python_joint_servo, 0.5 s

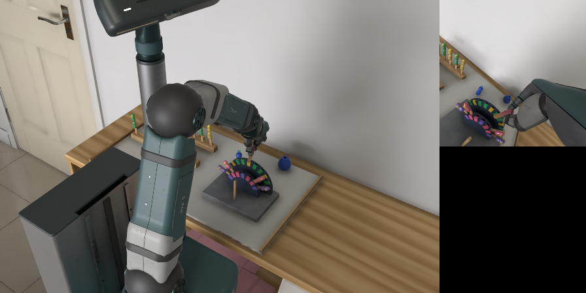R joints -99 14 115 11 10, -46 534 204, -11 4 -99, -2 100 5, 0, tips 15 36 124, 16 59 126, 6 44 73. Torso joints 596. Base. Camera 508 -414 1075, -45 64 -62, 82 57 0
arm.servo_j([-1.728, 0.247, 2.011, 0.183, 0.173])
arm.gripper.move(0.000)
arm.move_thumb(0.015, 0.036, 0.124)
arm.move_index(0.016, 0.059, 0.126)
arm.move_middle(0.006, 0.044, 0.073)
torso.move(0.596)
base.move(0.000, 0.000, 0.000)

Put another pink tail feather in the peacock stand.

arm.servo_j([-1.716, 0.329, 2.068, 0.031, 0.169])
arm.move_thumb(0.015, 0.037, 0.125)
arm.move_index(0.016, 0.059, 0.125)
